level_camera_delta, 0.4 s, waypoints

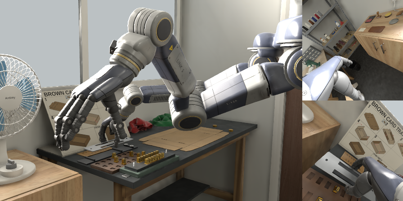R -167 342 1204, 0 100 0, -78 0 62, 53, tips 15 14 124, 23 82 125, 6 82 125, -10 41 58, -21 41 53. L -106 143 541, 0 100 0, 85 0 52, 96, tips 15 12 123, 21 -106 124, 4 -106 125, -13 -107 122, -28 -104 102. Base. Camera 406, 0 13 99, 100 -1 0

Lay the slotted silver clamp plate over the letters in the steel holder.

R588497454500500500475t501520497i500485499m500488498r500501498l500501498 L500500500
